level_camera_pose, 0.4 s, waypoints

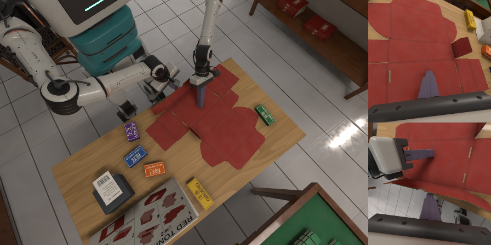R -54 766 462, 25 94 23, -67 34 -67, 0. L 77 812 384, 0 85 -53, -65 -40 -64, 0. Base. Camera 1600, -1 94 33, 100 1 0
R487692365525594523433534433000 L519703346500585447435460436000 B500500500

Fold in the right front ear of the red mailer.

R469697352519598503431516430000 L519706347500585448435461435000
